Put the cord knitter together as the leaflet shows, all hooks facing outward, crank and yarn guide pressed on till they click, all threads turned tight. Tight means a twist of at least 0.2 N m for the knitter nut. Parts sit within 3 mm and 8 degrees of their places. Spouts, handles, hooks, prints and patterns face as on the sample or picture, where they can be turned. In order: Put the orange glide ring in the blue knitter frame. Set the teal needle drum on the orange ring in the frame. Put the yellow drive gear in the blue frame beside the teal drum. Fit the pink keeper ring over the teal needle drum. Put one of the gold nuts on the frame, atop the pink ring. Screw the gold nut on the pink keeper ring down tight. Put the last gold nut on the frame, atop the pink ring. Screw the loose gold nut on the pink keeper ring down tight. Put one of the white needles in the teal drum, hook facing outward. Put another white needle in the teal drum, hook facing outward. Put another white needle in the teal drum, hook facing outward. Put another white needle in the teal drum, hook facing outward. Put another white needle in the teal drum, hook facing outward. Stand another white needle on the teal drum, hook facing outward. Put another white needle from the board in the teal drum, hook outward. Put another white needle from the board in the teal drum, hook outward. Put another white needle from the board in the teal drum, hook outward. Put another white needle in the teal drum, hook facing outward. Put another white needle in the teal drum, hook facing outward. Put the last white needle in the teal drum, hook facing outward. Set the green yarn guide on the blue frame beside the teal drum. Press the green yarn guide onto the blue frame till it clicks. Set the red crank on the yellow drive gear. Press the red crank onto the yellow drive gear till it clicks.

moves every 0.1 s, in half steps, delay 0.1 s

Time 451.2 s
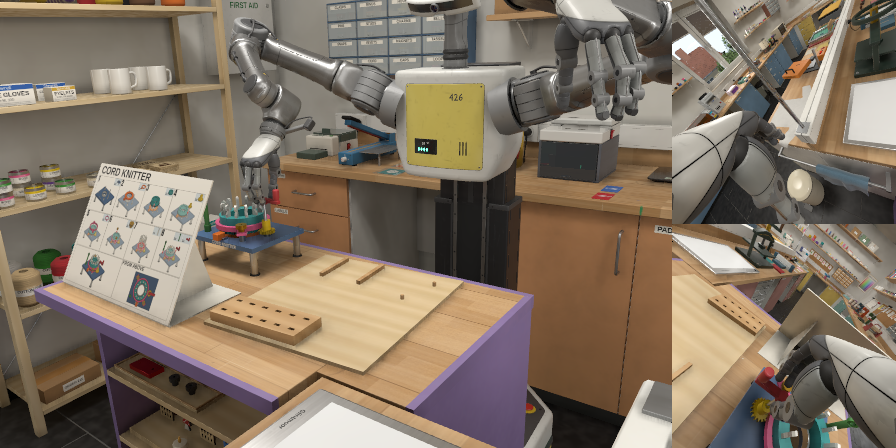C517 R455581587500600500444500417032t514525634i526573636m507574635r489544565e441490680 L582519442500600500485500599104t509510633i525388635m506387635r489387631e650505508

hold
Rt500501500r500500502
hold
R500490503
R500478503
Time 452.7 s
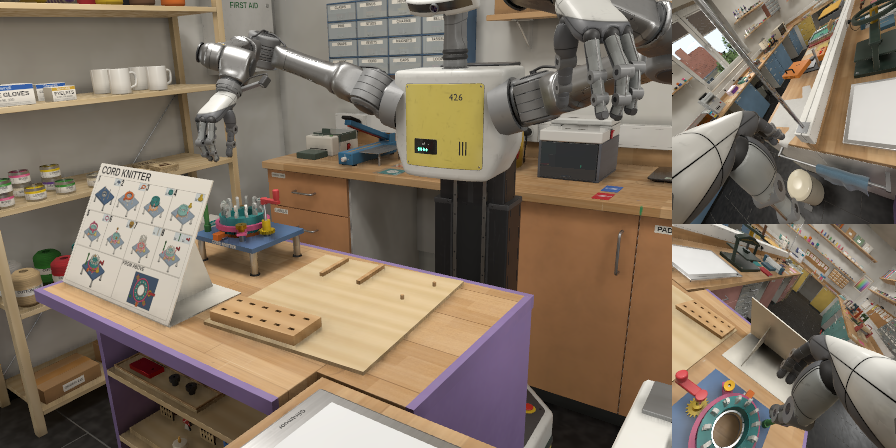C517 R428555598500600500444500417039t514523634i526578636m507579635r489543571e447497706 L582519442500600500485500599104t509510633i525388635m507387635r489387631e650505508

R485498508
R494498503
R500498503
R500498503
hold
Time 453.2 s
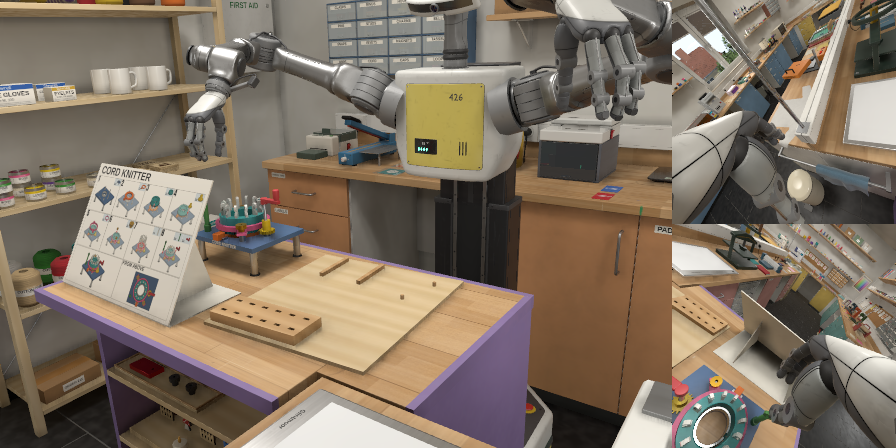C517 R422556600500600500444500417039t514523634i526578636m507579635r489543571e447499707 L582519442500600500485500599104t509510633i525388635m506387635r489387631e650505508

hold
hold
hold
R504498501
hold
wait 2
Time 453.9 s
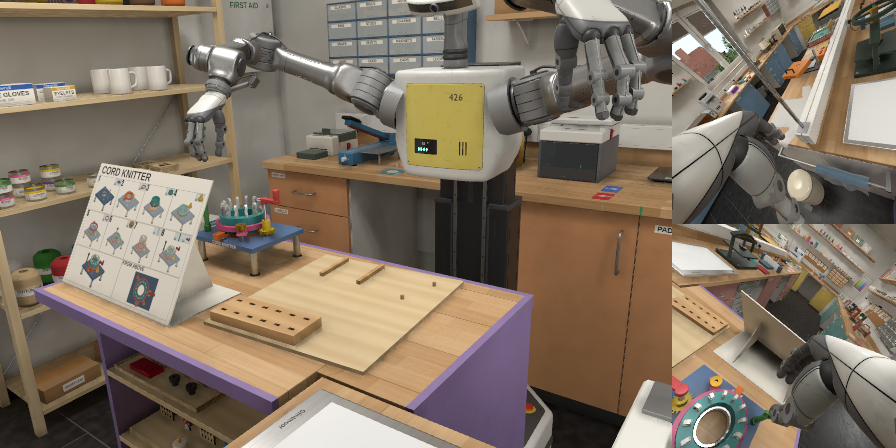C517 R422556600500600500444500417039t514523634i526578636m507579635r489543571e447499707 L582519442500600500485500599104t509510633i525388635m507387635r489387631e650505508

hold
hold
hold
hold
hold
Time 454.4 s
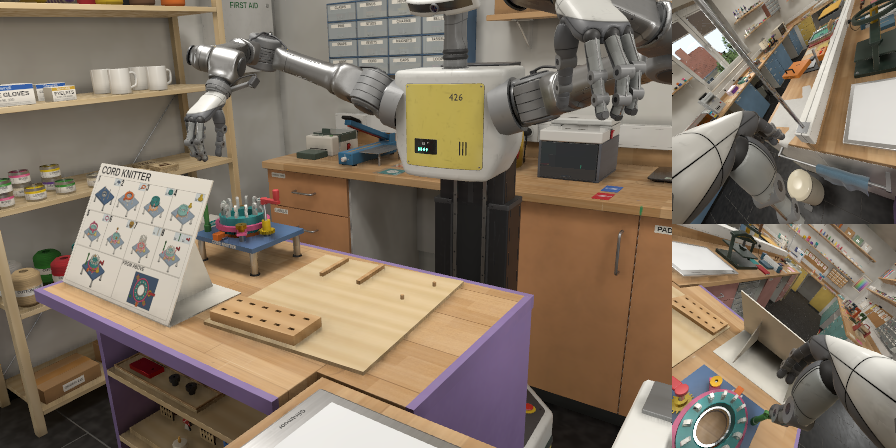C517 R422556600500600500444500417039t514523634i526578636m507579635r489543571e447499707 L582519442500600500485500599104t509510633i525388635m507387635r489387631e650505508

done
